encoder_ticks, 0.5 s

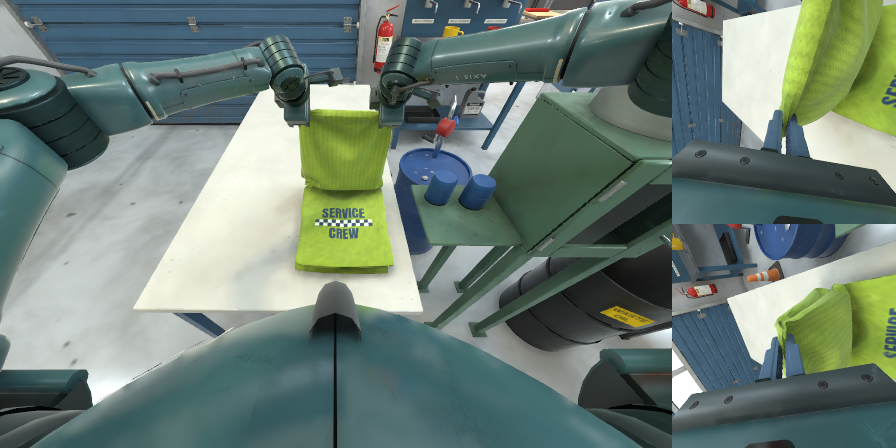R joints 112 20 -120 77 -110 53 -18, 687 -125 1129, 72 -7 -69, -69 1 -72, 6. L joints 97 20 -94 74 59 -61 -29, 689 74 1131, 72 -7 -69, -69 2 -72, 7. Torso joints 466. Base. Head 0 50. Camera 106 0 1389, 64 0 -77, 0 -100 0
3322,2273,686,2924,795,2656,1839,6,3148,2281,974,2894,2716,1355,1720,7,466,0,0,2048,2047,2617

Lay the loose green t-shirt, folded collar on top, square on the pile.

3331,2323,663,3098,698,2691,1986,4,3122,2348,958,3073,2639,1313,1842,6,466,0,0,2048,2046,2617
